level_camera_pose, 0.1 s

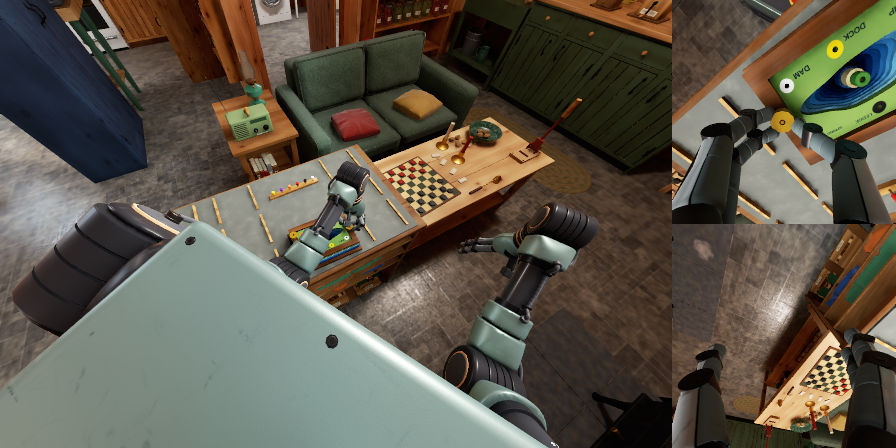R 426 581 242, 8 99 13, -85 0 53, 126, tips 0 -75 146, 12 74 147, -12 74 147. L 45 672 414, 0 100 -1, -98 1 19, 14, tips 0 16 145, 12 -18 147, -12 -12 146. Base. Head 32 58. Camera 757, 0 85 53, 100 0 0
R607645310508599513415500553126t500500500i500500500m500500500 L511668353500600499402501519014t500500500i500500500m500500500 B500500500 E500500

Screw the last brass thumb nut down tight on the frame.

L511668353500600500402500519021t500504500i500496500m500496500
